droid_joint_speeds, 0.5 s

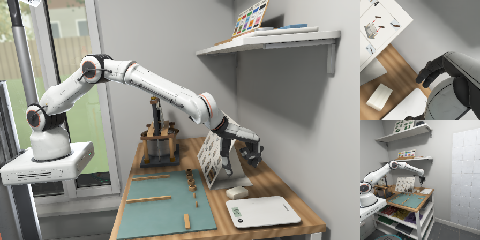R joints 26 54 62 35 51 -92, 826 -222 160, 10 5 -99, 92 38 11, 81, tips 21 15 176, 34 118 178, 9 118 178, -14 57 94, -30 56 84. Torso joints 586. Base. Camera 589 -1141 554, 3 98 -21, 100 -5 -8

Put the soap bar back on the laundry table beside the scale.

[0.01, 0.00, -0.02, -0.02, 0.02, 0.00, 0.40, 0.000, 0.000, 0.000, 0.000, 0.000, 0.000, 0.000, 0.000, 0.000, 0.000, 0.000, 0.000, 0.000, 0.000, 0.000, 0.000, 0.000, 0.000, 0.000]
